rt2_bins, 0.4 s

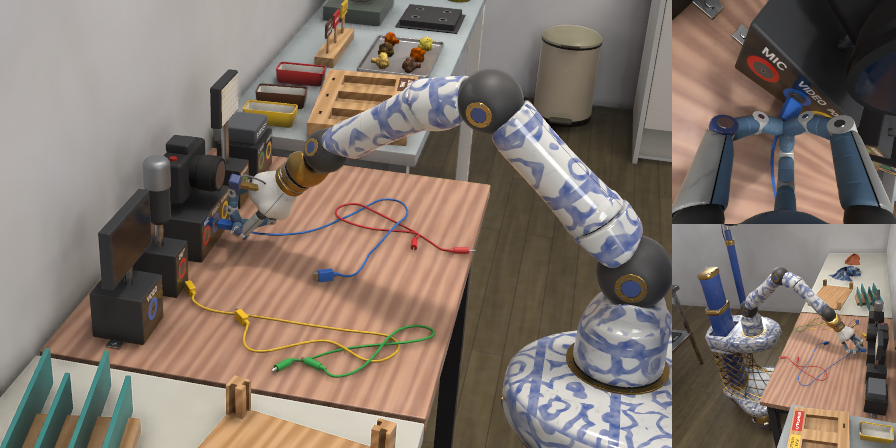R 741 -153 42, 67 -12 -73, 7 -97 22, 0, tips 0 -8 133, 6 3 131, -6 7 134. Base. Camera 176 1529 989, 20 -86 -47, -97 -24 3

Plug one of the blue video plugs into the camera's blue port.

0 134 128 128 128 128 128 217 128 128 128 128 128 128 128 128 128 128 128 128
